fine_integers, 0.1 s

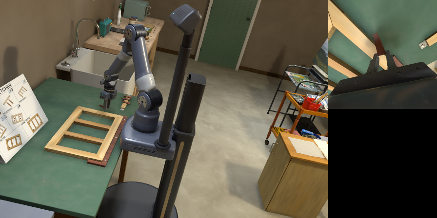R 331 -197 57, 1 -1 -100, -44 -90 1, 22. Base. Camera -11 1493 1002, -1 -89 -46, -98 -9 20
33083,-19695,5716,30501,-7085,228,2238,0,0,0

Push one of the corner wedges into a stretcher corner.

36881,-14807,5580,29950,-9488,1,0,7,2,0
